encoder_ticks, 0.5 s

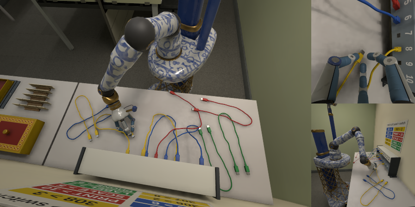R joints -16 54 -33 108 99 67 -87, 577 81 830, 35 64 -68, 92 -10 37, 23, tips 0 -19 146, 17 10 147, -17 10 147. Torso joints 526. Base. Camera 629 330 1566, -32 -28 -90, -56 83 -5
1868,2668,1669,3281,3179,2808,1058,23,0,-19,146,17,10,147,-17,10,147,526,0,0,2048

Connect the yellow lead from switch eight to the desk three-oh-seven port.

1875,2695,1684,3269,3199,2802,1042,22,0,-18,147,15,9,147,-15,8,147,526,0,0,2048
